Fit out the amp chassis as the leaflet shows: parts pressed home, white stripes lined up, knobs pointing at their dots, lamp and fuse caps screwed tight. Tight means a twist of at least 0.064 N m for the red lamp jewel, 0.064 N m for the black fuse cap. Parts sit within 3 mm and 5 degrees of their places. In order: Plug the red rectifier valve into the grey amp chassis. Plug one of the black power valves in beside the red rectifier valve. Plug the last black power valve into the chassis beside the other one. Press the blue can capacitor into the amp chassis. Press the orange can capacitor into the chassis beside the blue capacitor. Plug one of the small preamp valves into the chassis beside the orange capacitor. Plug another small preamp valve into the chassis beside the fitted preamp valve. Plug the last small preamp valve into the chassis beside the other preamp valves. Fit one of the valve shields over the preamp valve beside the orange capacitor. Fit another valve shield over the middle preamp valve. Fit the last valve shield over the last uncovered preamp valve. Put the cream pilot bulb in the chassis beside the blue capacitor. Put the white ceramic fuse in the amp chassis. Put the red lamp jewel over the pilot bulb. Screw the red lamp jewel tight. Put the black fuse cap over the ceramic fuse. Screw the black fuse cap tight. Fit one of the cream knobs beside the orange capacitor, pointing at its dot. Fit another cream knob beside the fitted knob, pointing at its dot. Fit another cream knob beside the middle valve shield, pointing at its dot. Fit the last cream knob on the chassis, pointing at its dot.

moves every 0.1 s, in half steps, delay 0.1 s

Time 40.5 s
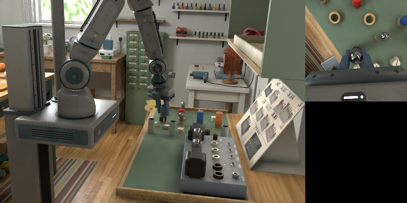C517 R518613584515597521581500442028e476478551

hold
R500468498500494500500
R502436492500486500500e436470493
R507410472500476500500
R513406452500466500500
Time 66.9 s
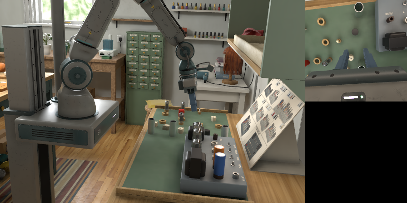C517 R546597552521598497485500401038e472476557

R471528615500500504500
R472530609502500504500
R478530589502500504500
R485526562
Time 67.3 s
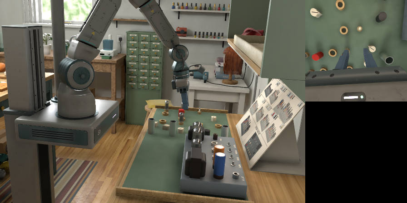C517 R540603575518598497485500401038e472479569

R491516532
hold
R500500500
hold
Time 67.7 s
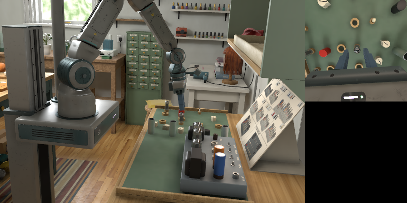C517 R539606581518598497485500401038e473481572

hold
hold
R500520496
R500540496
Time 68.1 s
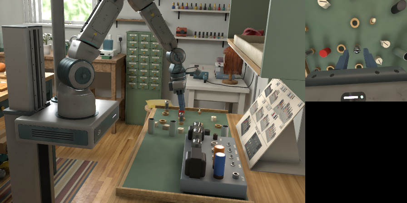C517 R539607581518598498485500401038e473481572

R500550496
R500546500
R498532500
R498520500
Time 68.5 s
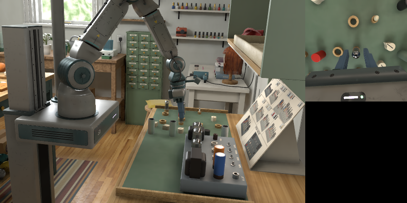C517 R539616580517598497485500401038e479485574

hold
hold
R500500500
R500500500500500500462
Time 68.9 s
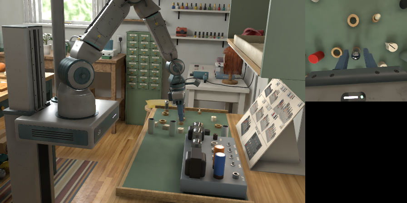C517 R539617580518598497485500401038e480486574

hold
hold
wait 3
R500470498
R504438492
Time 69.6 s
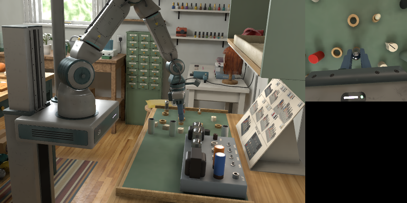C517 R539617580518598497485500401019e479485574

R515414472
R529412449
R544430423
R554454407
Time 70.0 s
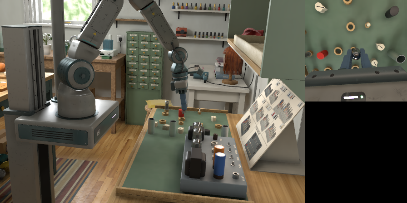C517 R543600573518598498485500401021e472478565

R560478399
R560494397
R556502393
R549506387498500500500
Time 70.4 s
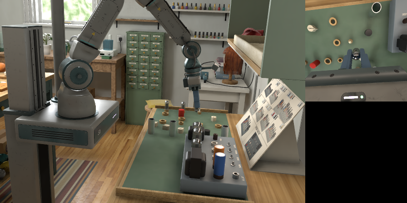C517 R555596552517598498485500401019e480480555

R541506385
R531506383
R521504381
R511506380
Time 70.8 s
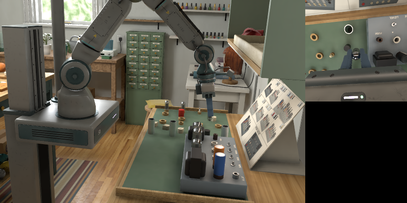C517 R562598529517599497485500401019e487484544

R501506378
R493506378e513512446
R485504380
R479506382
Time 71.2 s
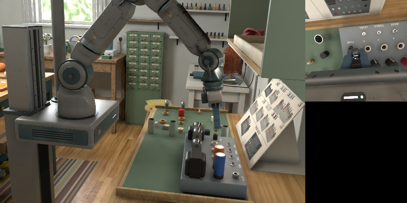C517 R562599504517598498485500401019e489486532

R477506380
R479506384
R484510406
R486512432
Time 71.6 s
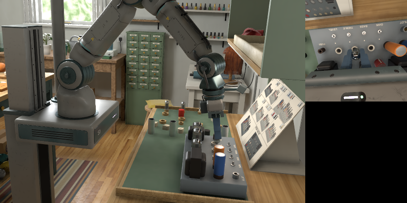C517 R558600480517598498485500401019e490489520

R493510466
R498504488
hold
hold
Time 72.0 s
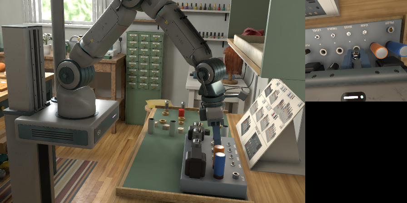C517 R556602473517598498485500401019e490490517

hold
R500506500
R500514500
R500520500
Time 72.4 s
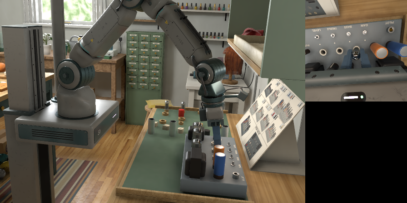C517 R556603473517598497485500401019e491491517

R500520500
R498518500
R500518502
R500522500
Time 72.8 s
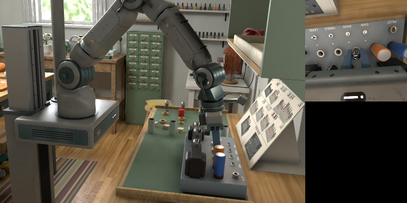C517 R556606473518598497485500401019e491492516

R500524500
R500522500
hold
hold
R500510500
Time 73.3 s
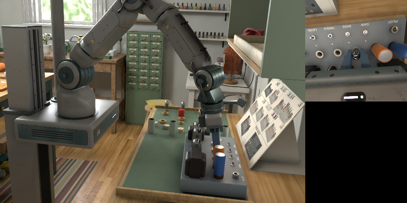C517 R556607473518598497485500401019e492493516

R500504500
R500500500
R500496500
hold
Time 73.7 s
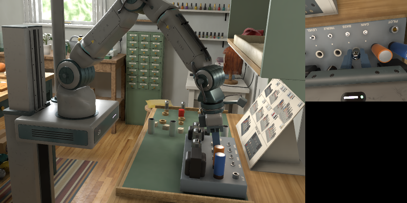C517 R556607473517598498485500401019e492493516

hold
R500496500500500500511
hold
hold
hold
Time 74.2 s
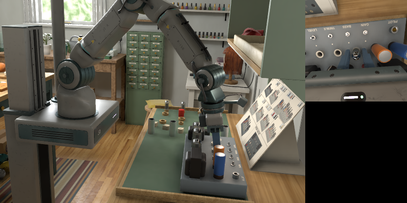C517 R556606473517598498485500401030e492492516

hold
hold
R498470502
R500438502
R502404510
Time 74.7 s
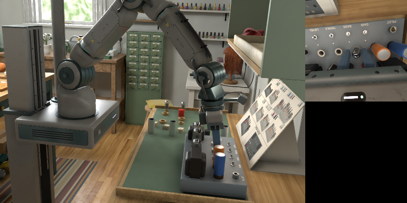C517 R556600473517598498485500401030e489490517

R504394522
R511402548
R518424574
R522462600
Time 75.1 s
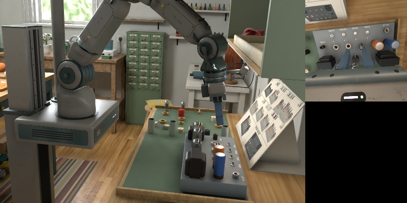C517 R558581482517598497485500401030e482482526

R523496612500500500506
R515518618
R507522620e497492554
R497522620
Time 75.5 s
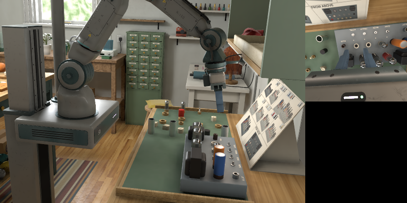C517 R562582506517598497485500401036e481480536

R493522620
R489522618
R485522618
R483524618
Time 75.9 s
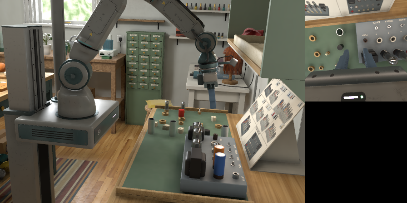C517 R560587530517598497485500401036e478478546

R483522618
R481522618
R481522618
R481522618
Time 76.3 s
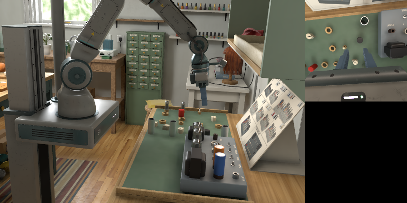C517 R556591555518598497485499401036e477479556

R481522616
R481522616
R481522618
R481522618502500502500
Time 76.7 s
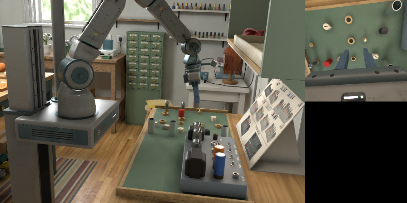C517 R553596579518598497485499401036e476481567

R481522618
R481522616
R481522618e492528568
R481522618
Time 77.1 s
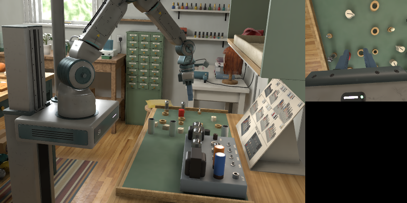C517 R549601604517599497485500401036e476486580

R481522614
R486522590
R489522564
R495514532
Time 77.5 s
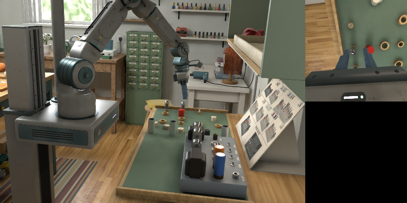C517 R546605623517599497485499401036e475492591

hold
R500498500
hold
R500504500
